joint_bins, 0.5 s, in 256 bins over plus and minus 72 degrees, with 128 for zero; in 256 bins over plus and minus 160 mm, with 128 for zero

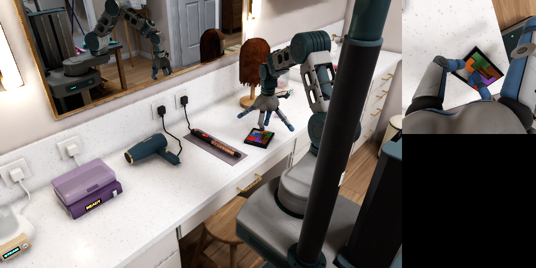R joints 82 -57 34 97 0 48 -133, 462 -340 55, 1 0 -100, -32 95 0, 28, tips 0 -24 158, 124 0 138, 0 23 158, -124 0 138. Torso joints 572. Base. Camera -237 628 774, 64 -54 -54, -66 -75 -4

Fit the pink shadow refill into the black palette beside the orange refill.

124 148 140 104 128 140 165 44 128 128 128 128 128 128 128 128 128 128 128 128 128 128 128 128
